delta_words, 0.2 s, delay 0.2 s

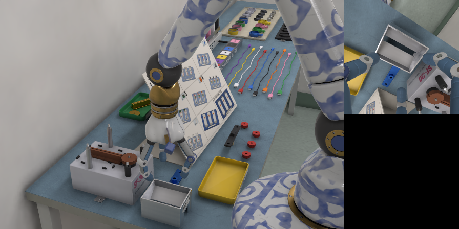R -15 583 786, 0 100 0, -92 0 38, 75, tips 0 -47 147, 39 22 147, -39 22 147. Base. Camera 714, 0 49 87, 100 0 0

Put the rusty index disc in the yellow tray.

R left 28 up 23 away 26 tipaway 0 close 24t500514500i490494500m511494500 B500500500
